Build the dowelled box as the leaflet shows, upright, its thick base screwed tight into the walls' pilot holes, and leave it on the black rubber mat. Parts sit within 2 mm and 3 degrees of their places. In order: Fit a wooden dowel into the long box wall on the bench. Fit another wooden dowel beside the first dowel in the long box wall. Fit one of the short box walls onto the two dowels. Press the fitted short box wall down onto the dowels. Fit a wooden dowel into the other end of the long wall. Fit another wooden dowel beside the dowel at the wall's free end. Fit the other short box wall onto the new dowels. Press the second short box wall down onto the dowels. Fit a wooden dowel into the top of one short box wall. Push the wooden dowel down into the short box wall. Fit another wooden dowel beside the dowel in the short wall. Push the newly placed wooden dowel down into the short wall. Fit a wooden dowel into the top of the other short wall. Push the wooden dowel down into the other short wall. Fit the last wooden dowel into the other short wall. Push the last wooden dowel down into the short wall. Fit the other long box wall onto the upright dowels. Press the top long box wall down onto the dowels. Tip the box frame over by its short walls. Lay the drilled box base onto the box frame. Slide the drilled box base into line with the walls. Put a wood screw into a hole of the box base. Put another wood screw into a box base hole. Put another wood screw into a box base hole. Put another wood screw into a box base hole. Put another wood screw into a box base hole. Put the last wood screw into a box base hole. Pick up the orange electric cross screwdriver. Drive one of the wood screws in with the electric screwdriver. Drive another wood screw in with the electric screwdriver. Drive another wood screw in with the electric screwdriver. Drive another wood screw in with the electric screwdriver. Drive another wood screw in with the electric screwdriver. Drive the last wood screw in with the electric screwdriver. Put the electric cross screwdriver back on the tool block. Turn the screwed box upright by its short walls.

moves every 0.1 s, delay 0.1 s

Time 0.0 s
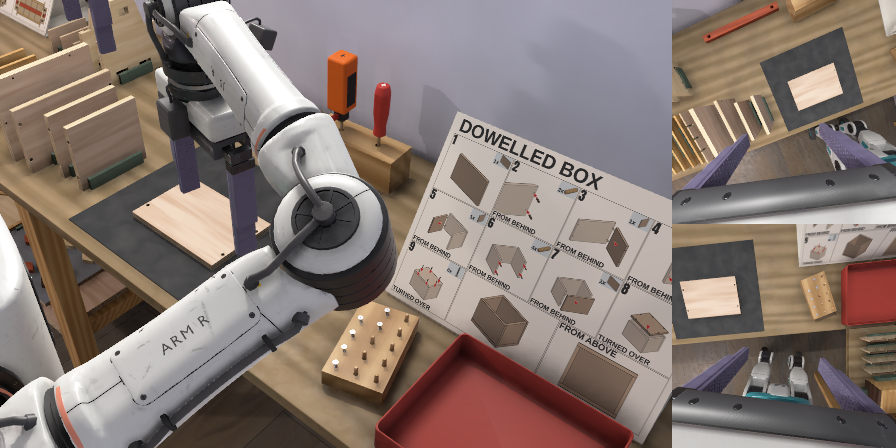C540 R466634413500600500558500419128e501586350 L407621508500600500558500419128e344568469

hold
R500497500 L500497500
R500491500e500491500 L500491500e500491500
R500485500e500484500 L500485500e500484500
R500485500e501484500 L500485500e499484500
R500492500e501491500 L500492500e499491500
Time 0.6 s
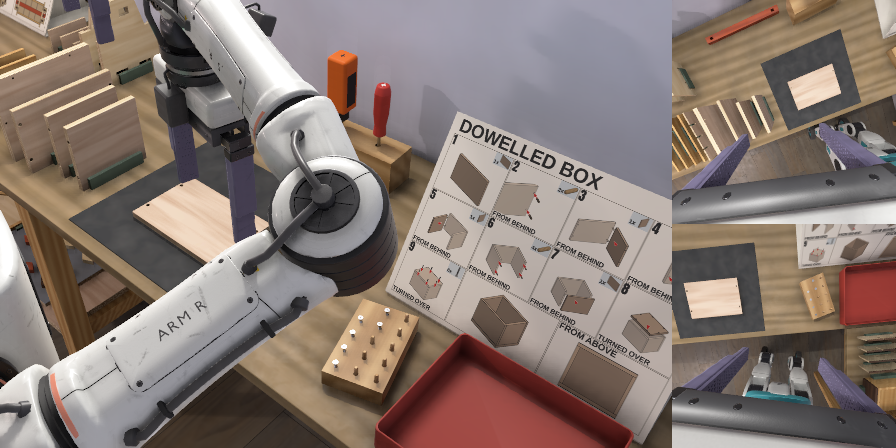C540 R466629413500600500558500419128e501582350 L407616508500600500558500419128e344565469

hold
L500500500
hold
hold
hold
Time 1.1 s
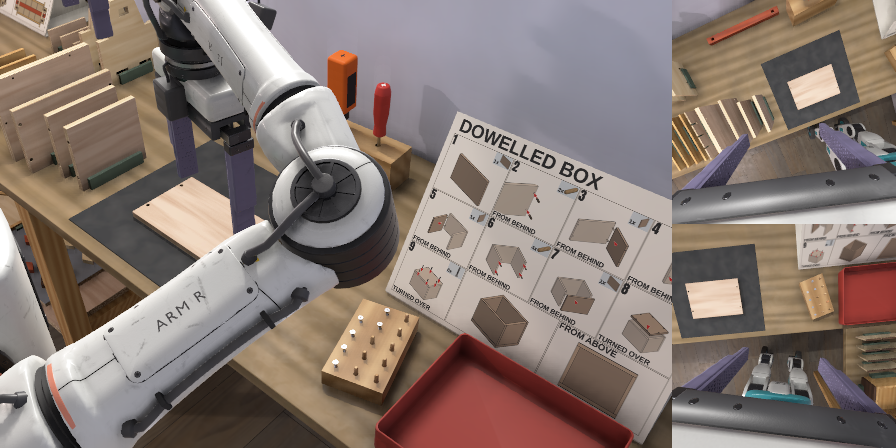C540 R466628413500600500558500419128e501580350 L407615508500600500558500419128e344562469

R499500500
R497500500500501501500
R493501501501502504500
R488503503502503506500e503502496
R483504504503504509500e503501496
R478503504503505511500e504502495
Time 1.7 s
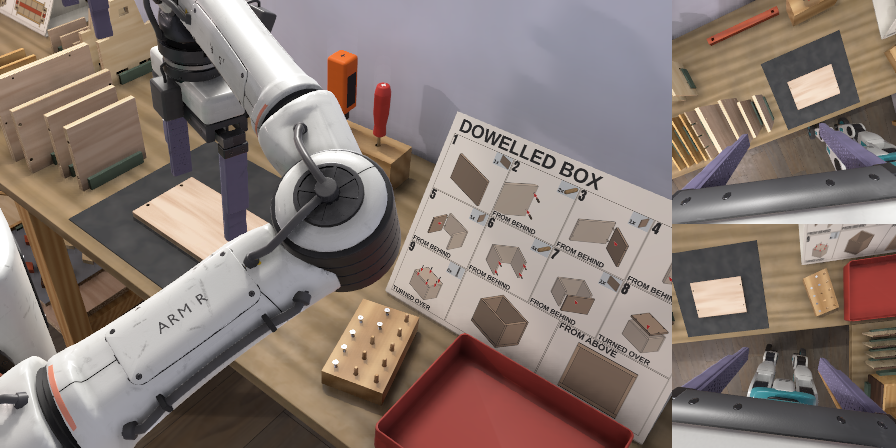C540 R463628414495600502556504417128e502581349 L407615508500600500558500419128e344562469

R473502504503506514500e504504495
R469500505502508517500e505505494
R465497506502510519500e506506493
R462493507502512522500e506506493
R460489507500514525500e507507490
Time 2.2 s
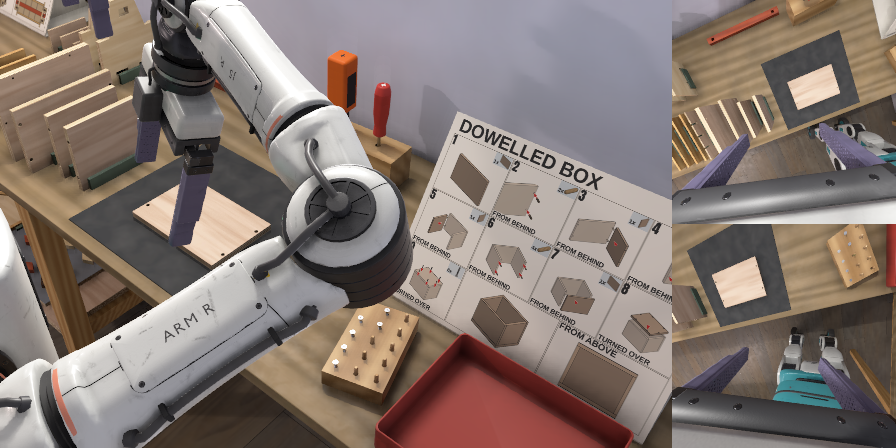C540 R450629416472596508543520412128e504582347 L407615508500600500558500419128e344562469

R459483507499516527500e507507490
R459477509497518529500e508508489
R462471511495520532500e508509488
R468465514493522534500e508510487
R475460516490523536500e508511487
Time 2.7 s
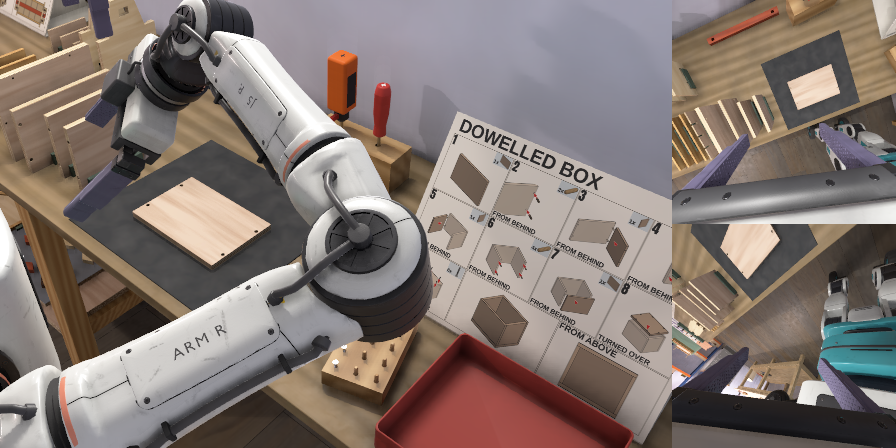C540 R426618421431569522496527404128e508586341 L407615508500600500558500419128e344562469

R484457519487524538500e508510486
R495456523485526539500e508511485
R507458527483527540500e508514485
R520463529481527541500e507513485
R532470531478527542500e506511485
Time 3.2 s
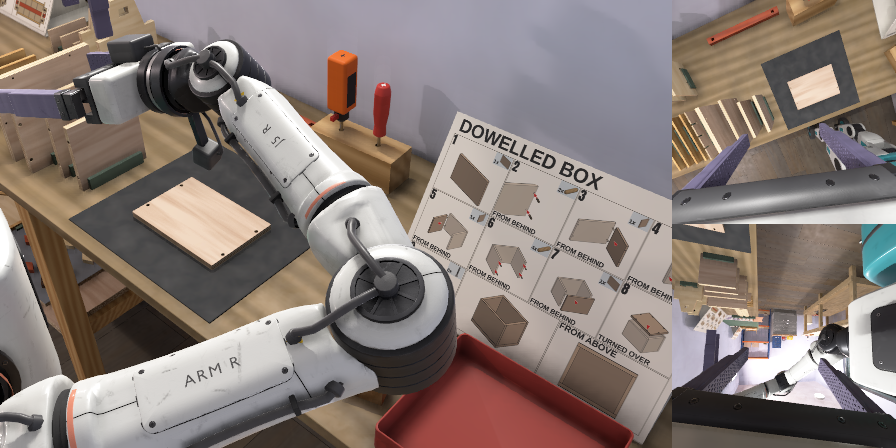C540 R419598431415526546450488414128e512591333 L407615508500600500558500419128e344562469

R544475532476528544500e505509485
R554479532474528547500
R562485529472528549500
R566497523472528550500
R567511516472528549500e501499488
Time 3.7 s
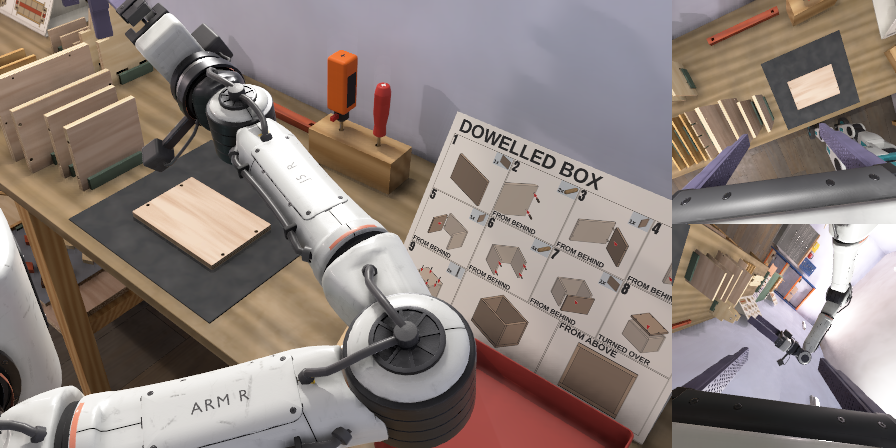C540 R445583449448494585467409473128e514593325 L407615508500600500558500419128e344562469

R566526507472528548500e501500488
R561539497473528546500e500497488
R554548487474529543500
R546554477474529540500
R536558468474528537500
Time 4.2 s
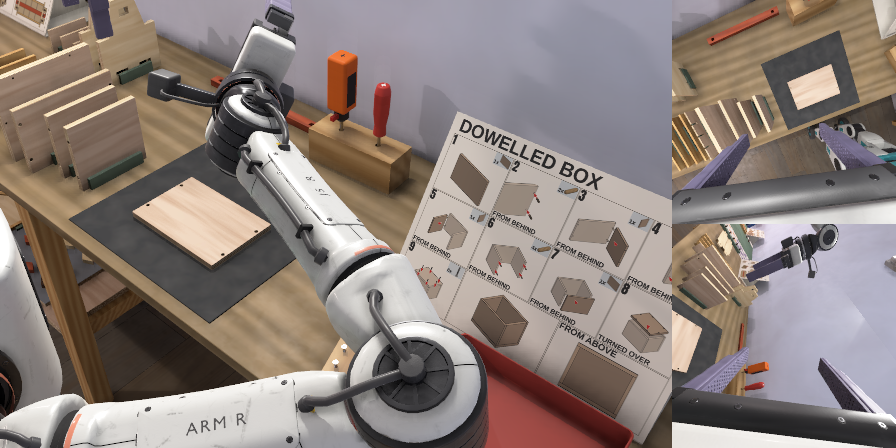C540 R479599451496519598552417518128e515592318 L407615508500600500558500419128e344562469

R527558460474528534500e499493490
R519555454475527530500e498492491
R511550449476526526500
R504545447476524523500
R499538446477522520500
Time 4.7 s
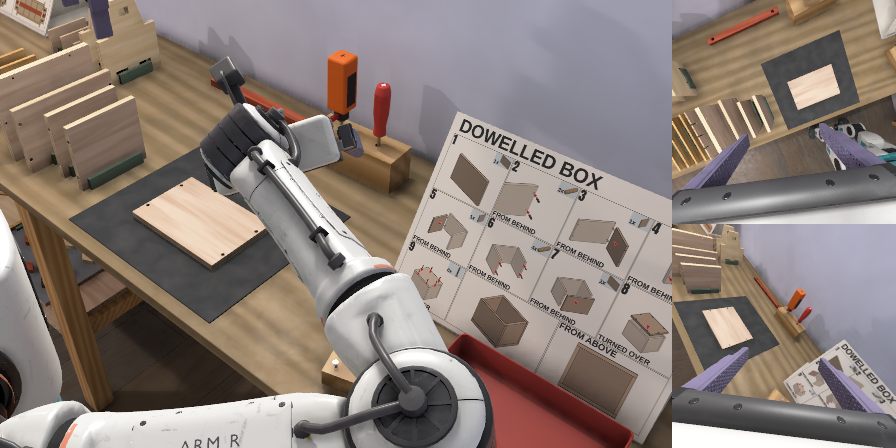C540 R492629428516566574596472504128e514591312 L406615508500600500558500419128e344562469

R496531448479520517500
R494525450481518513500
R493519454482515511500
R492514460484513509500
R493510466487511507500
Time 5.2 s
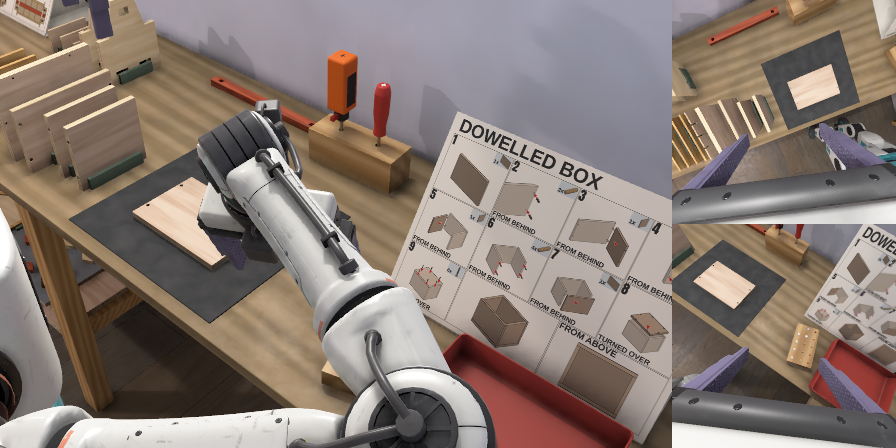C540 R490645400513592538596498473128e514590307 L407615508500600500558500419128e344562469

R494507472489508505500
R496504479491505503500
R497502487494504502500
R498501494
hold
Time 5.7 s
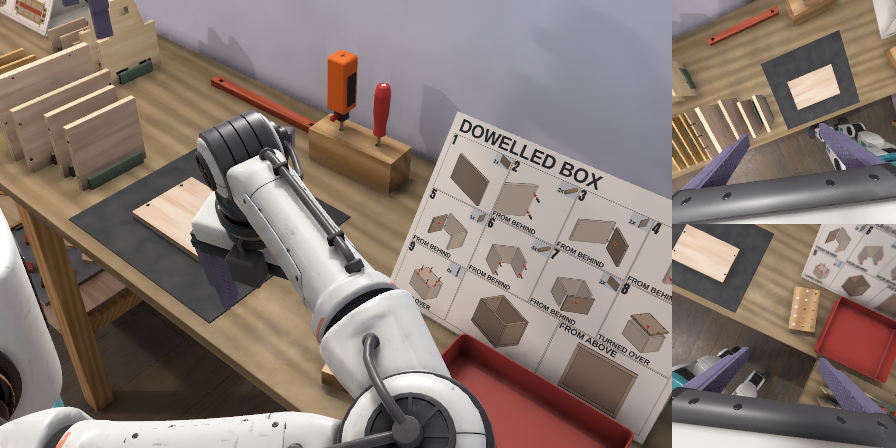C540 R487649386509598519591500459128e514589306 L407615508500600500558500419128e344562469

hold
R500500500
hold
L498501501
L495502502500499499500
L492504504499499497500e490504500
L490505505499499497500e488505499
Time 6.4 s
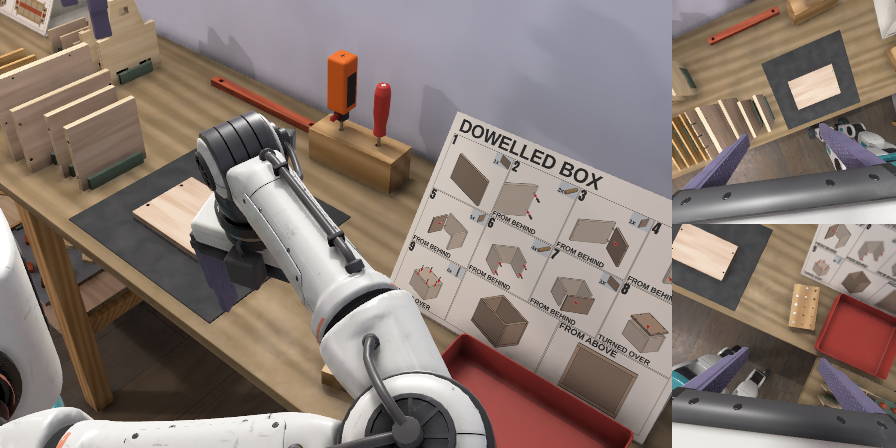C540 R487649386508598518591500459128e514589306 L406615508501600500559500419128e343563469

L489507505499498496500e486508499
L488509504498498495500e483511499
L486511504497499495500e482513499
L487514504497499494500e481515500
L489518504497499493500e481519501
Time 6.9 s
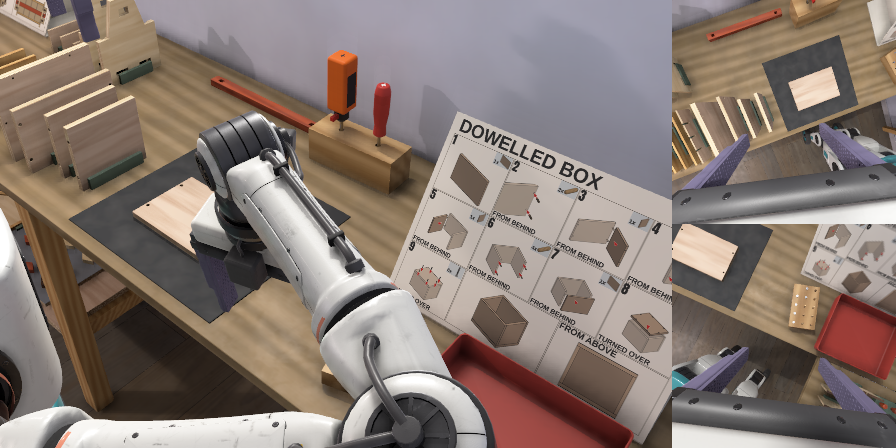C540 R487649386508598518591500459128e514589306 L399619510509600497561492421128e335568468

L491521502497500493500e481522501
L494524500496501492500e482525501
L499526497495502491500e484528503
L506528495495503491500e487530504
L512529493496505491500e492530506
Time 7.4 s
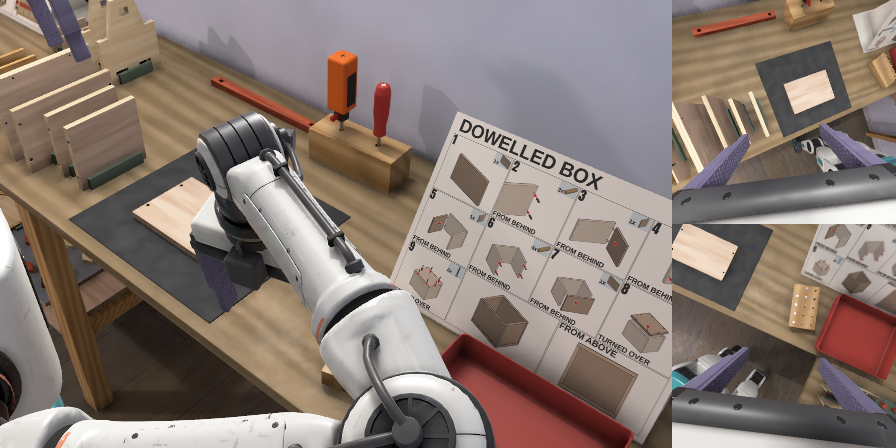C540 R487649386508598518591500459128e514589306 L396631511524596489558477422128e324581469

L519529490496506490500e495533507
L526527486495508489500e500534509
L533525482496510490500e505535511
L540523479497511490500e511532513
L545518475498513490500e516529513
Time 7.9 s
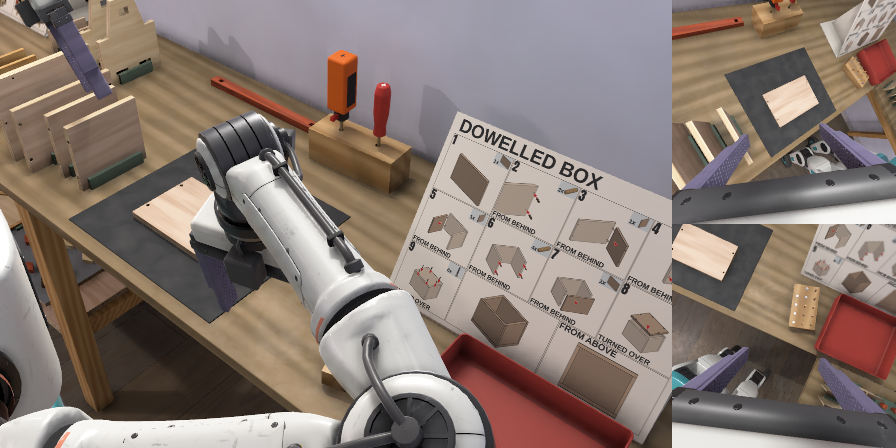C540 R487649386508598518591500459128e514589306 L405645506539590478543462418128e323599473

Re499500500 L548514471499514490500e520526513
L550509468500515490500e523522515
L552504464502517490500e529517515
L550501461503517491500e531511514
L547498460504517492500e533505513
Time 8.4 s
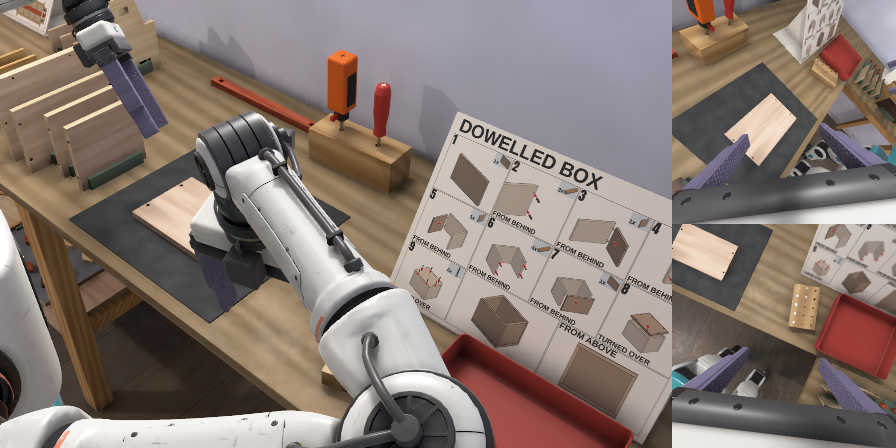C540 R487649386509598518591500459128e514589306 L434653488547581464508455411128e335613481

L543495459506518493500e534499512
L539494459507517493500e533495510
L534493460508517494500e531492508
L529493463508516495500e533486507
L524494466509515496500e531484505
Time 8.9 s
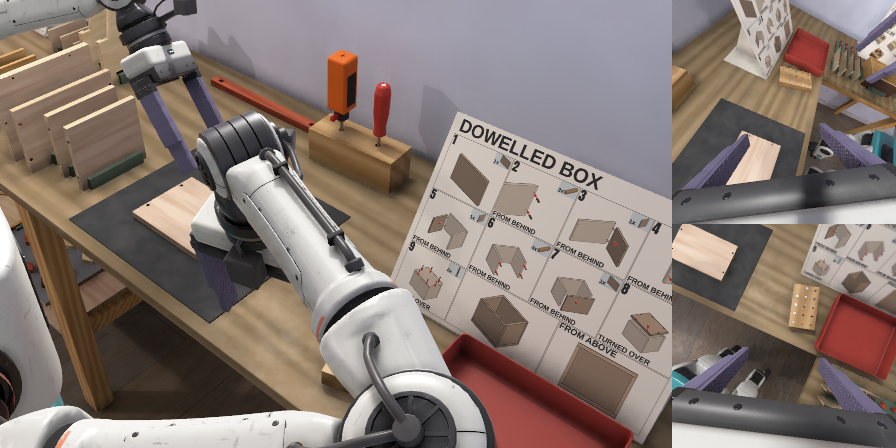C540 R487649386509598518591500459128e514589306 L457651466543580458473467410128e354612487

Re501503501 L520495469510514497500e527482502
L516496472510513497500e524481501
L512497476509512497500e521480499
L509498480509511498500e519480498
L507499484509509499500e518481497
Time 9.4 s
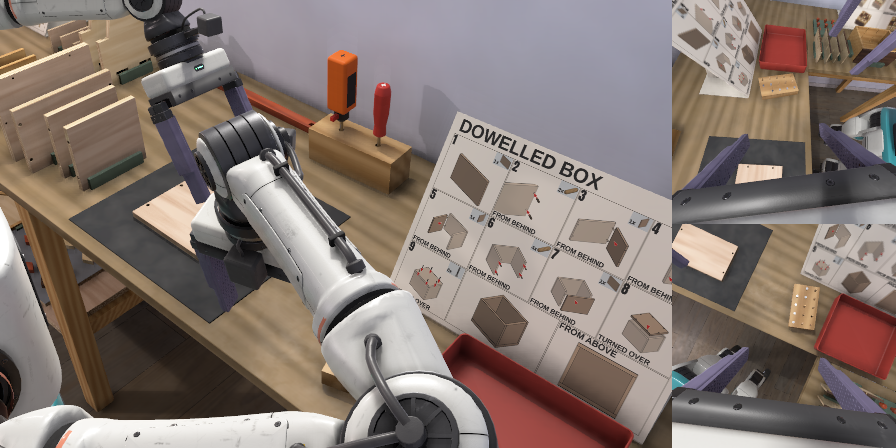C540 R487649386509598518591500459128e514589306 L467649451538584462450483415128e369602489

L506499487508508499500e514483497
L504500490506506499500e509485497
L503500493505505499500e507487497
L502500495505504500500e507489497
L501500497504503500500e505493498
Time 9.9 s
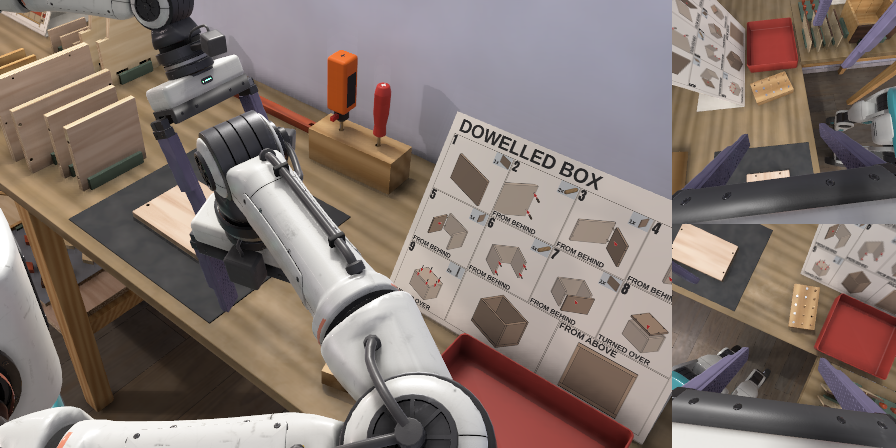C540 R487649386509598518591500459128e514590306 L470648443534589469437497423128e376593487

hold
hold
L500500500
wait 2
B498500499
B490500496
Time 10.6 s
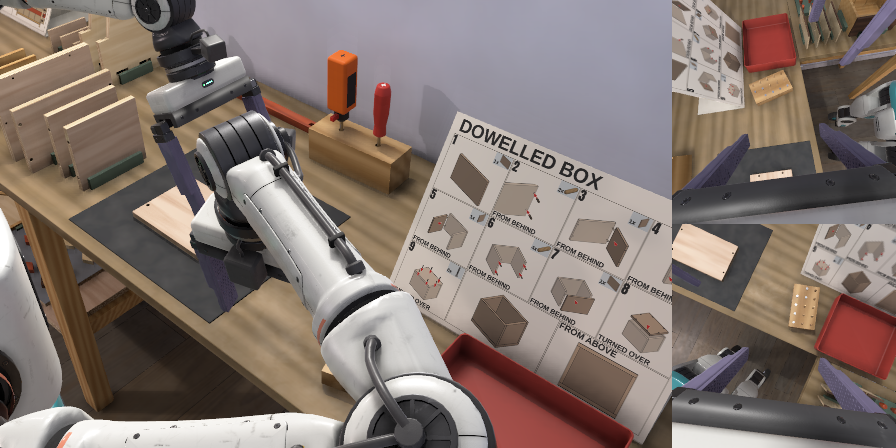C540 R487649386508598518591500459128e514590306 L470648442533590471435500424128e377591486

B478500491
R498499499500500500500 B466500486
B456501481
B448501478
R500500499 B441501475
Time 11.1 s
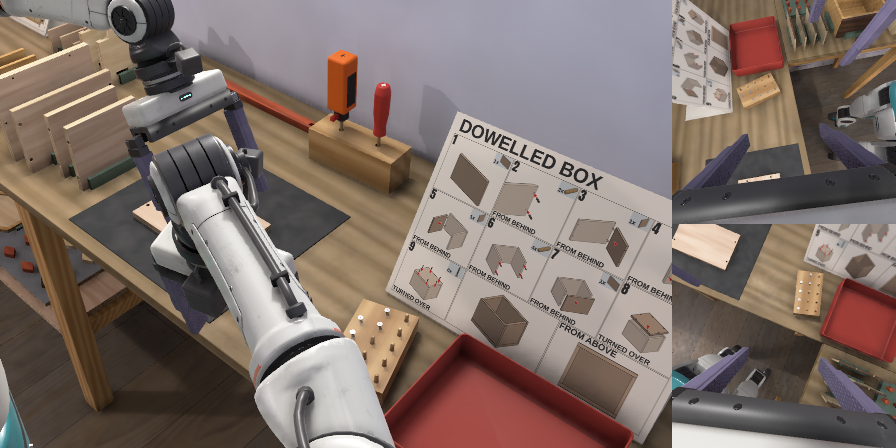C540 R477649374509598518589500455128e501590294 L463649431532590470431500427128e371591479

L500499499 B437502473
B435502472
B436502473
B439501475
B445501477
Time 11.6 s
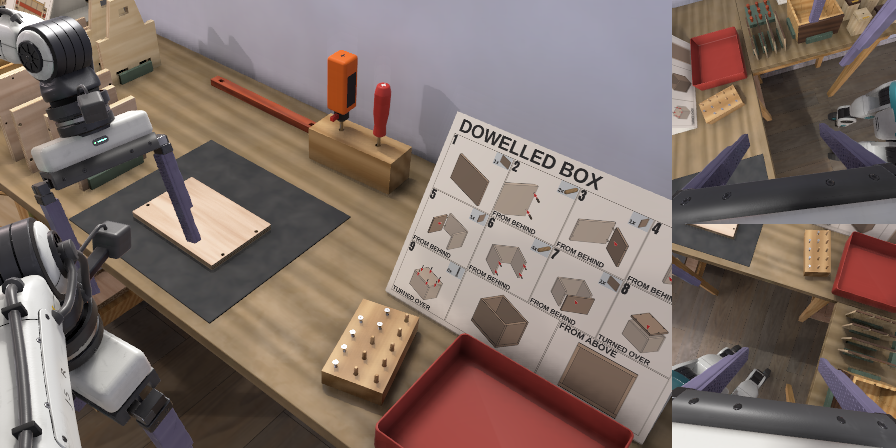C540 R450649347511598517584500446128e465590265 L441648405529590467425500434128e356591462

B452501479
B461501483
L500501502 B471501488
B483500493
B495500498
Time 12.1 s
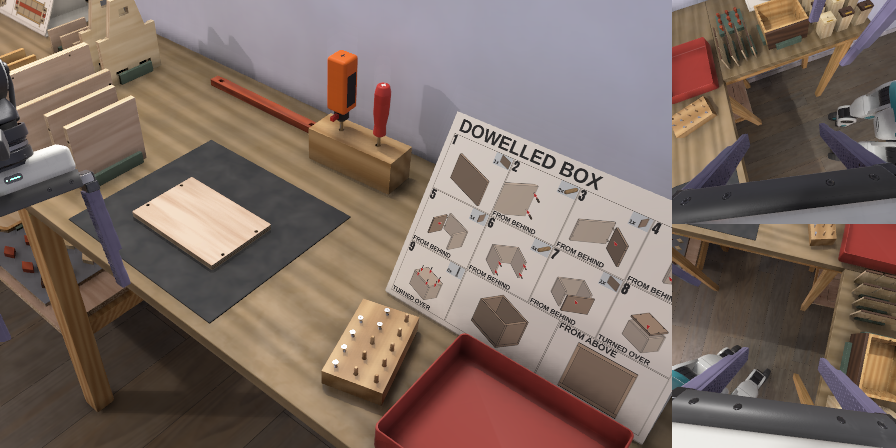C540 R428649330512598516580500440128e438590246 L424648388526590465420500440128e343591451

R502501501 B501500507
B503500518
B503500529
R498499501 B504500540
L500500501 B505500550
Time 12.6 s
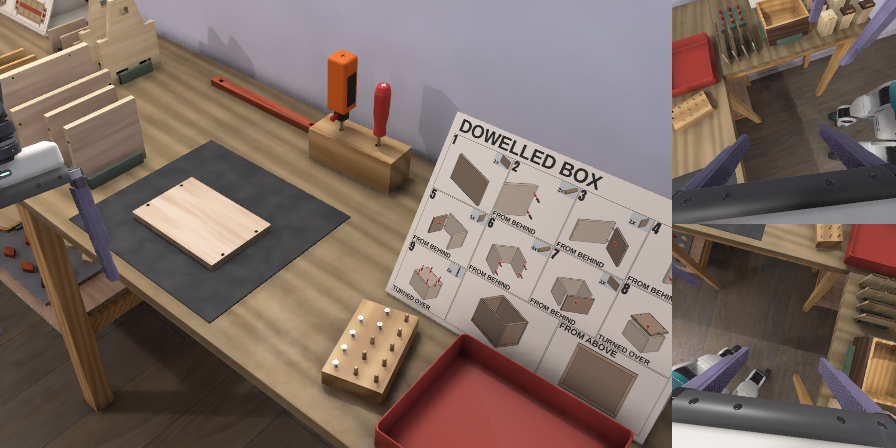C540 R428649334511598517583500444128e441590251 L421648393528590466423500436128e336591452

B505500558
R500500501 B506500565
B507501570
L499500500 B508501574
B508501577
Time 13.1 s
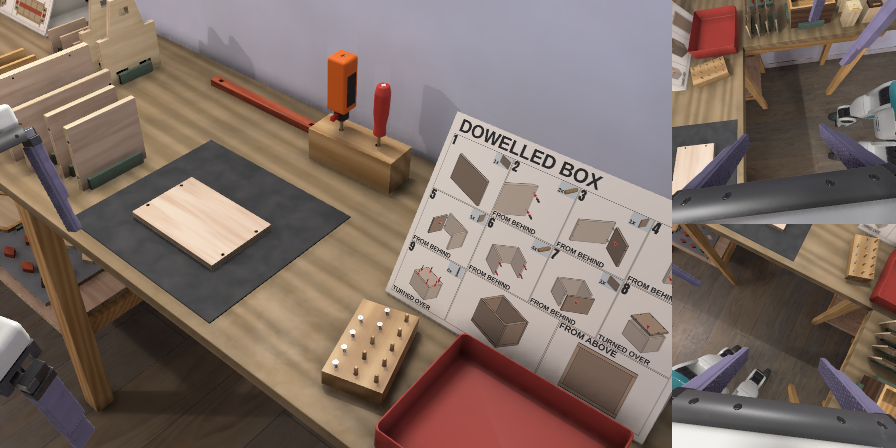C540 R425649355508598518592500462128e456590280 L407648411534590472437500422128e309591451

B508500578
B508500577
B508501574
B507501570
B507500564
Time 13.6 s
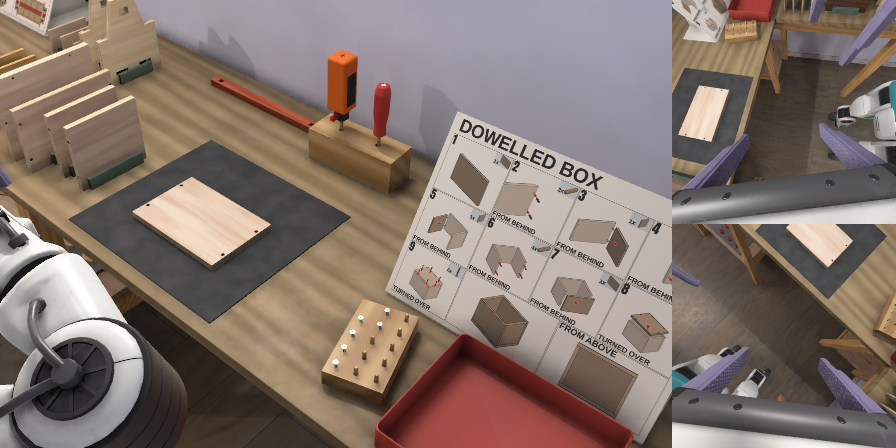C540 R413649386501598520600500493128e466590320 L378648433541590485465500406128e275591442

B506500557
B505500548
L501500500 B504500539
B503500528
R501500499 B502500517
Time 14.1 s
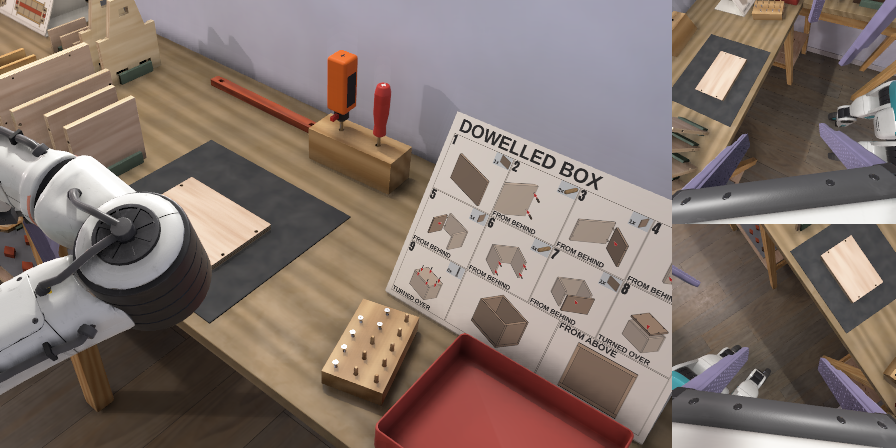C540 R400649403498598520599500513128e465590350 L356648442543590493484500401128e254591430

R502500499 L501500500
B507500498
B518500492
B531500487
B542500483
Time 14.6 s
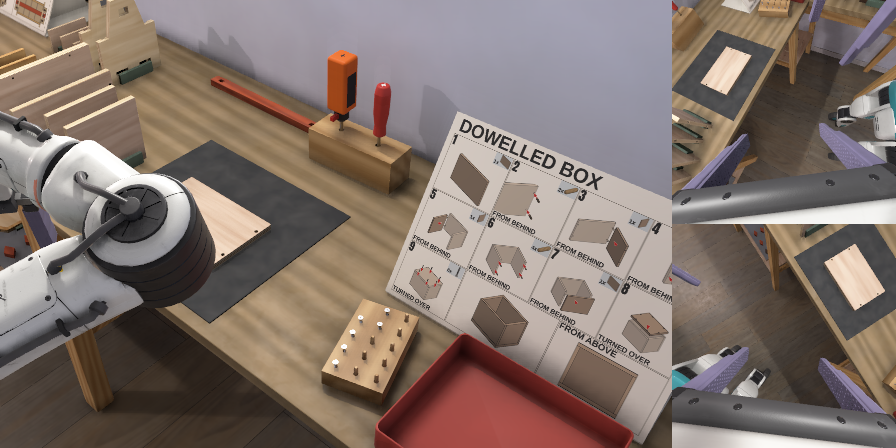C540 R400649407497598520599500515128e466590355 L355648445543590494486500401128e253591432

L501501501 B552499479
L501500500 B558499476
B562499475
B564498474
B564498474
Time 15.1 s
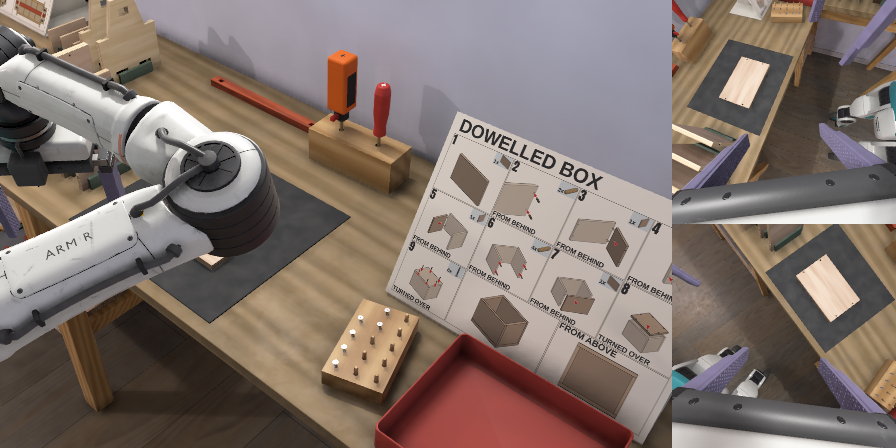C540 R418649428499598520600500507128e479590371 L376648470543590491478500402128e273591465

L501500500 B560498475
B555499477
B547499480
B538500484
B526500489
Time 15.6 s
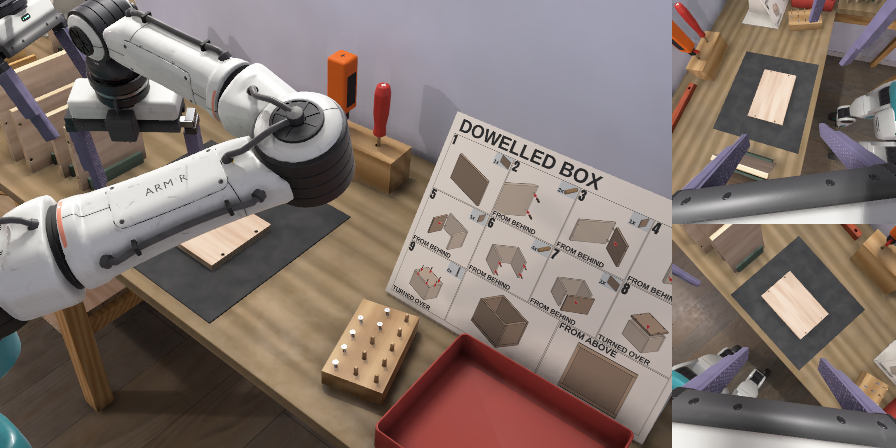C540 R439649450500598520600500498128e495590387 L402649495541590486470500405128e299591499

B514500494
L498499499
hold
hold
hold
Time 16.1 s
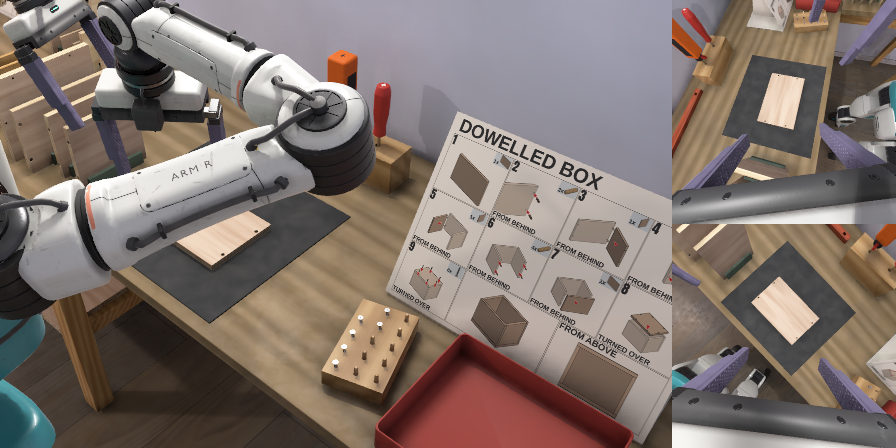C540 R444649454501598520600500496128e499590390 L408648500541590486467500405128e305591506

hold
hold
hold
hold
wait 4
R512507492499501500460
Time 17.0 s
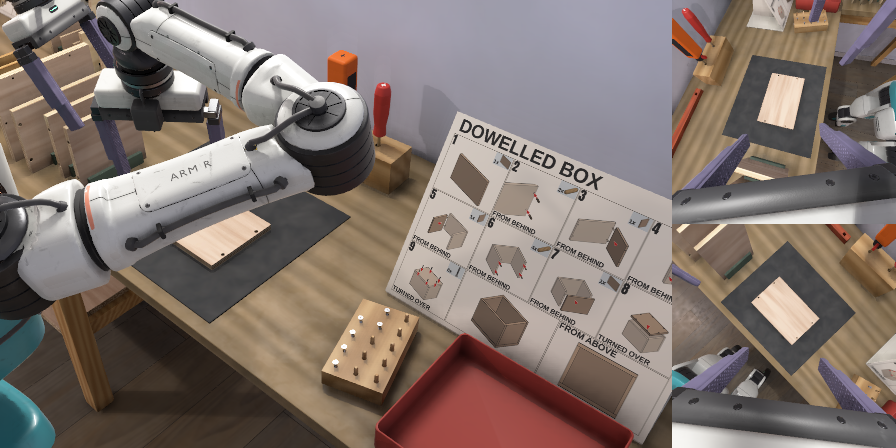C540 R444649454501598520600500496128e499590390 L408648500541590486468500405128e305591506

R526514483498501500460
R536519476497502501460
R540521473496502501500
R542522471495502500500
R542522471495503500460
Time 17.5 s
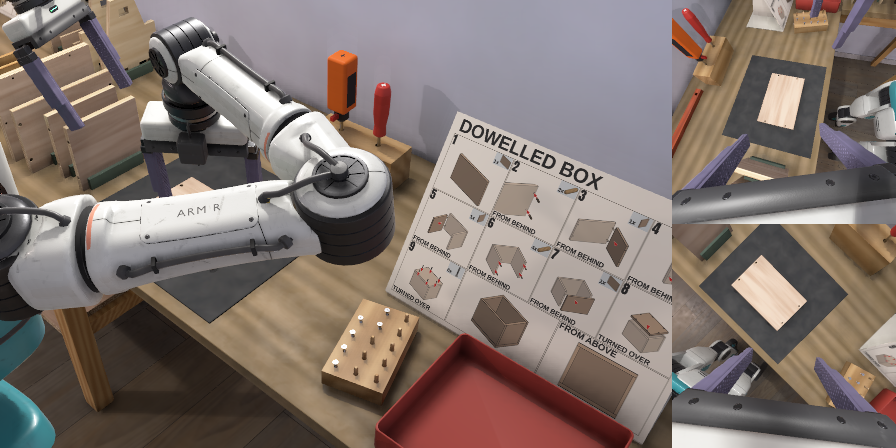C540 R461658443500599515600501493103e503597374 L408648500541590486467500405128e305591506

R542522472496503500460
R542521472496502500460
R542521471496502500465
R542521472496502499500
R542521472496502499500
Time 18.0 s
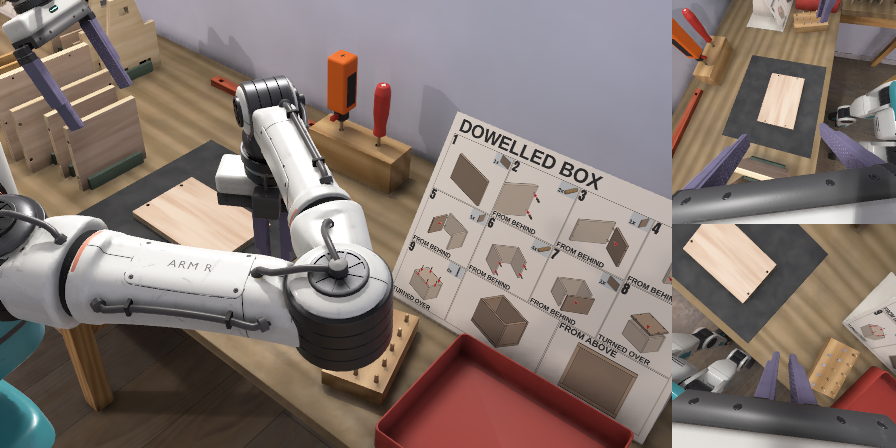C540 R484670428499600508599502489018e502605351 L408648500541590486468500405128e305591506

R543521472497502500500
R543521472497502500500
R541521473497502499500
R535518477497502499500
R527513481497501499500
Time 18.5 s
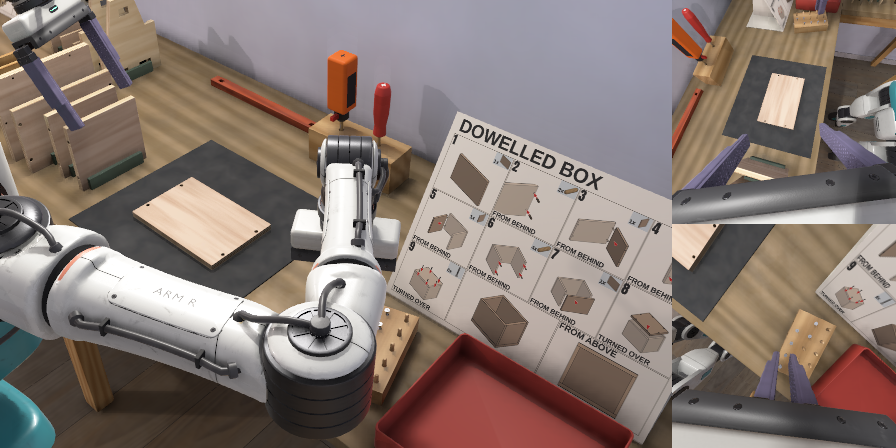C540 R505680414499600502599501486018e498609338 L408648500541590486468500405128e305591506

R515507490
R505502497
hold
hold
hold
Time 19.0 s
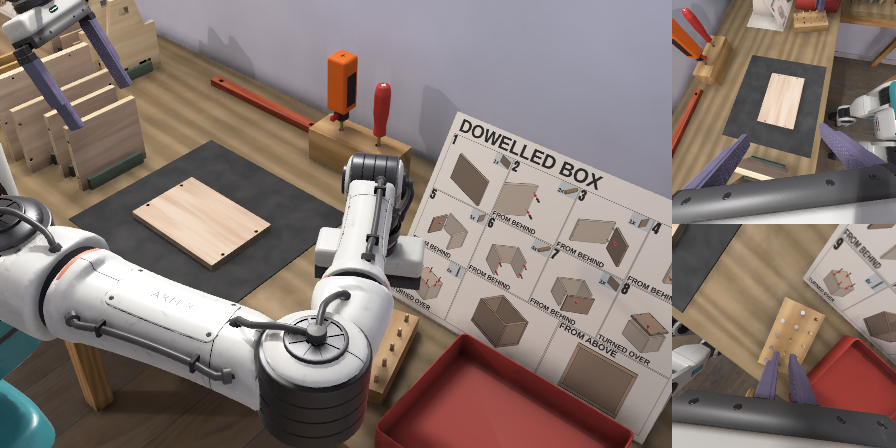C540 R512684409500600500599500485018e497609336 L408648500541590486468500405128e305591506

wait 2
R500509501
R501518500
R501519500
R501515500
R500509500
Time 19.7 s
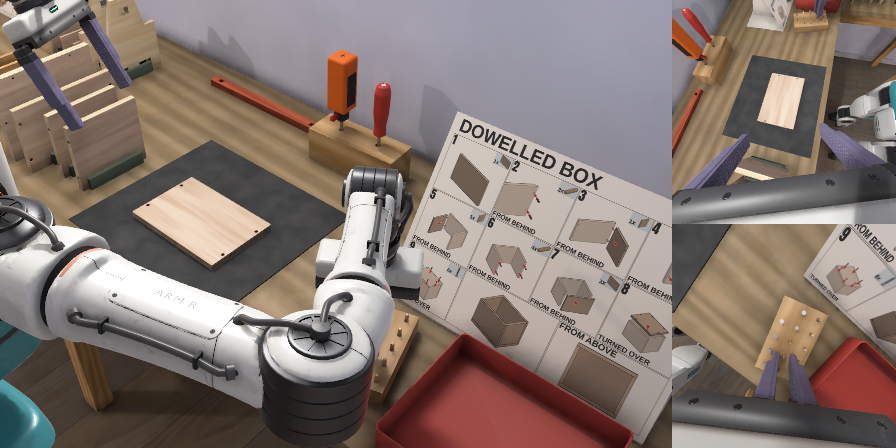C540 R512690409500600500599500485018e498610337 L408648500541590486468500405128e305591506

hold
hold
hold
R500500500500500500482
hold
hold
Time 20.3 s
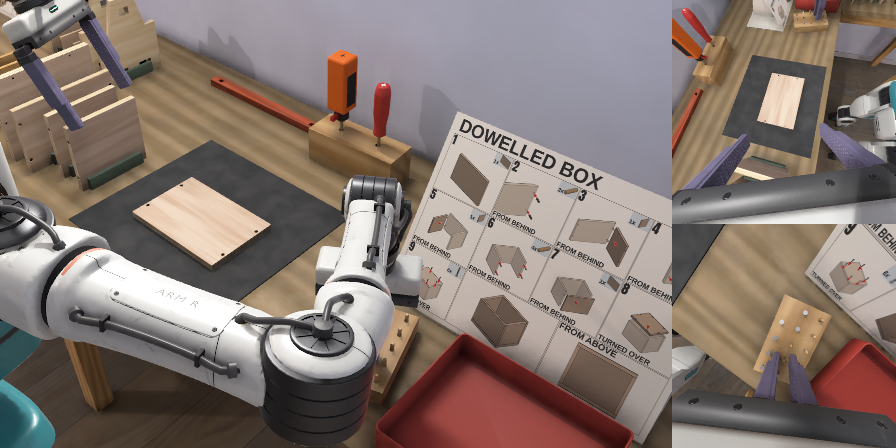C540 R512692409500600500599500485018e498610337 L408648500541590486468500405128e305591506

hold
hold
hold
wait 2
R500488500
R499477502
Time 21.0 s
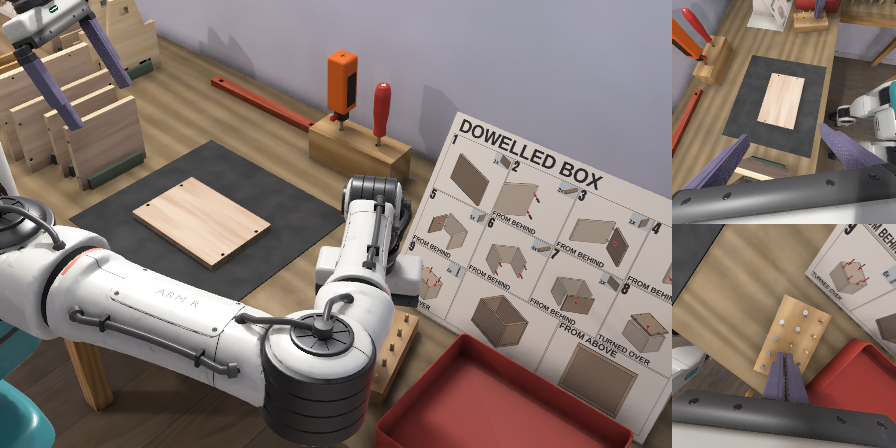C540 R512691409500600500599500485004e498610337 L408648500541590486468500405128e305591506

R492474512500501499500
R484477525e508493519 Le501500500
R478485536
R475492543500500499500
R472498544
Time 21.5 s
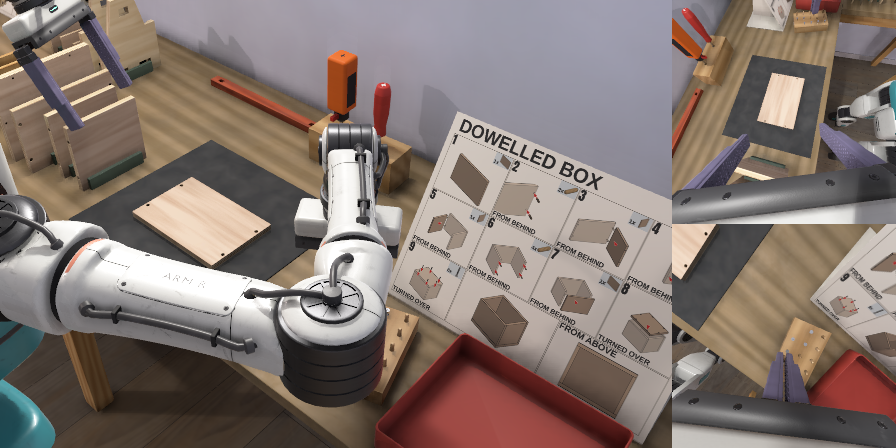C540 R505680422502600500599498484004e501607344 L408648500541590486468500405128e305591506

R472500545501500500500
R472503545
R472505545e502497549
R472505545
R472505545
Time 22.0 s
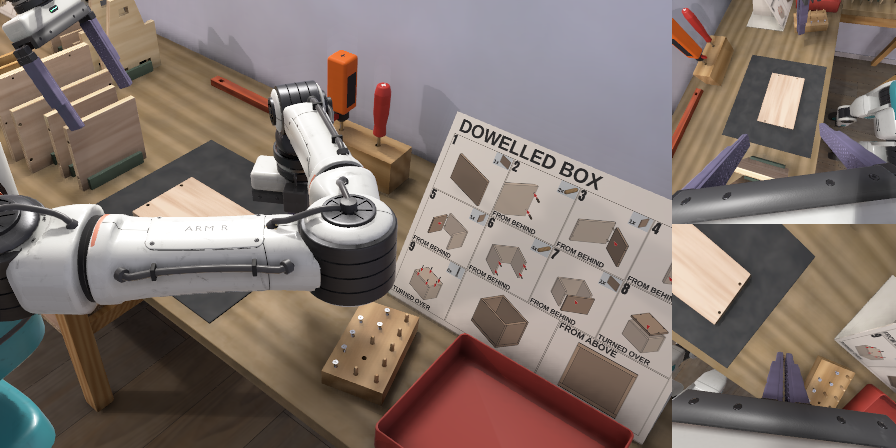C540 R489681446502600500599498484004e504606370 L408648500541590486468500405128e305591507

R472507544501500501500
R474507545
R474507545e485503547
R475506544500499501500e482501545
R478505538
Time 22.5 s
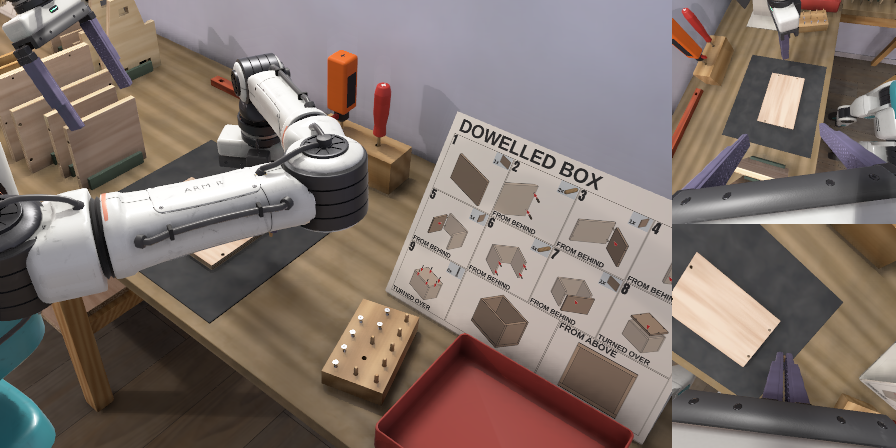C540 R475685470501600500599499484004e499608397 L408648500541590486468500405128e305591507

R483504530
R491502517
hold
R500500500
R500500500
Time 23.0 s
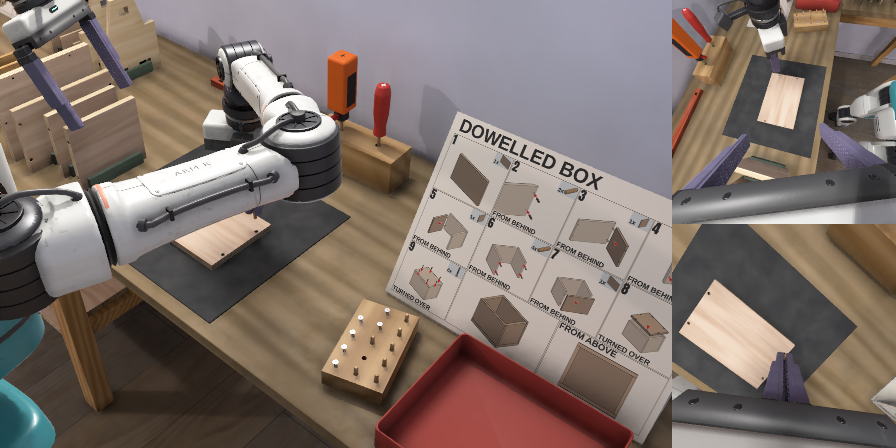C540 R468686481500600500599500484004e492609411 L408648500541590486467500405128e305591507

hold
hold
hold
R501509498
R501517496
R501519497
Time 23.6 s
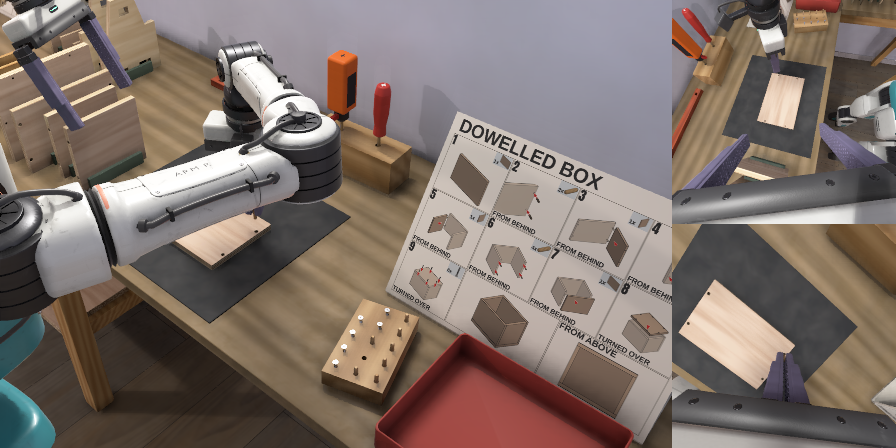C540 R468687481500600500599500484004e492610410 L408648500541590486468500405128e305591507

R500515499
R500508500
hold
hold
R500505500
